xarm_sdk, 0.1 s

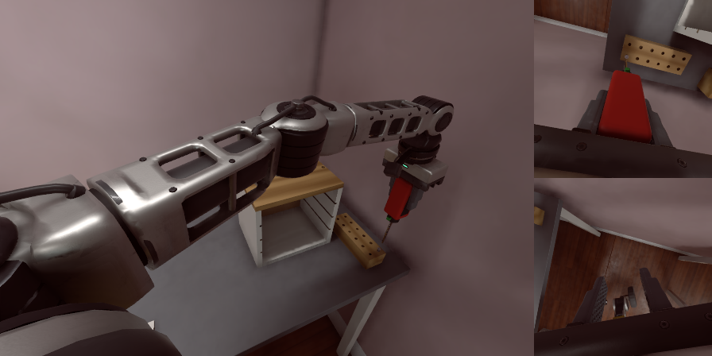R 369 -241 1092, 29 0 -96, 0 -100 0, 45. L 639 66 1007, 15 -8 -99, 47 88 0, 42. Base. Head 39 35. Camera 109 55 1360, 64 51 -58, 63 -78 0
right.set_servo_cartesian([369.0, -241.0, 1091.6, -179.9, -17.1, 0.2])
right.set_gripper_position(346)
left.set_servo_cartesian([638.7, 66.0, 1007.2, -179.8, 9.6, 151.9])
left.set_gripper_position(323)
base.move(0.0, 0.0, 0.0)
head.move(38.9, 35.1)

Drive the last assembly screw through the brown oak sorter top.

right.set_servo_cartesian([368.7, -241.2, 1091.6, -179.9, -17.1, 0.1])
left.set_servo_cartesian([639.1, 65.9, 1008.5, -179.8, 9.5, 151.8])
left.set_gripper_position(245)
head.move(38.8, 35.1)
